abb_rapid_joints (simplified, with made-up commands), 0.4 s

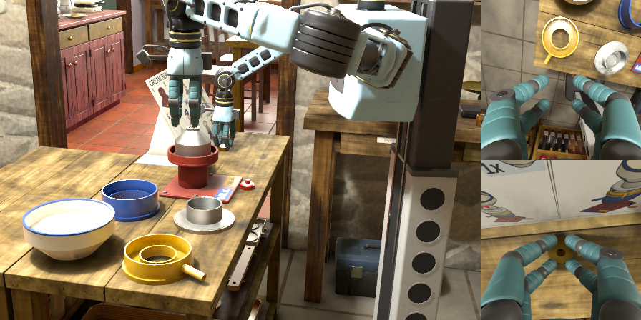R joints 63 80 -96 82 -90 57 -71, 393 -523 22, 0 0 -100, -30 -96 0, 9, tips 19 -12 130, 19 13 131, -19 14 130, -19 -13 130. L joints 114 62 -100 107 104 -98 135, 445 274 329, 0 0 -100, 0 -100 0, 29, tips 19 22 131, 19 -22 131, -19 -22 131, -19 23 131. Torso joints 694. Base. Camera 342 1397 631, 0 -94 -33, -100 0 2
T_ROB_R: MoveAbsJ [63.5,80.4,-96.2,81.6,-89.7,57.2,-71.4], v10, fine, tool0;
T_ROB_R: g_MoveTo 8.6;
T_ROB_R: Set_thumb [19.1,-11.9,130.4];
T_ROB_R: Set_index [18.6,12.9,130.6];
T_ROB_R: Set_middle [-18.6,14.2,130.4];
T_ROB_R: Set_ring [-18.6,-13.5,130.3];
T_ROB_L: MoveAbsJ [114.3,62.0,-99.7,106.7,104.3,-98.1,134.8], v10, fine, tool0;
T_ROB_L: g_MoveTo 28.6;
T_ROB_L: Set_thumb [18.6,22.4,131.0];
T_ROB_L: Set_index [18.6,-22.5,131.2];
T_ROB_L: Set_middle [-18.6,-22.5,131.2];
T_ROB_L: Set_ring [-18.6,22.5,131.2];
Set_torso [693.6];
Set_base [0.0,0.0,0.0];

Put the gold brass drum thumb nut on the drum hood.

T_ROB_R: MoveAbsJ [63.7,80.9,-96.0,82.2,-89.8,57.7,-71.3], v10, fine, tool0;
T_ROB_R: g_MoveTo 0.0;
T_ROB_R: Set_thumb [19.0,-6.8,128.9];
T_ROB_R: Set_index [18.6,3.2,127.8];
T_ROB_R: Set_middle [-18.6,4.8,127.8];
T_ROB_R: Set_ring [-18.6,-4.9,127.9];
T_ROB_L: MoveAbsJ [114.4,62.1,-99.6,106.8,104.4,-98.2,134.8], v10, fine, tool0;
T_ROB_L: g_MoveTo 29.2;
T_ROB_L: Set_thumb [18.6,22.2,131.1];
T_ROB_L: Set_index [18.6,-22.8,131.3];
T_ROB_L: Set_middle [-18.6,-22.8,131.3];
T_ROB_L: Set_ring [-18.6,22.9,131.3];
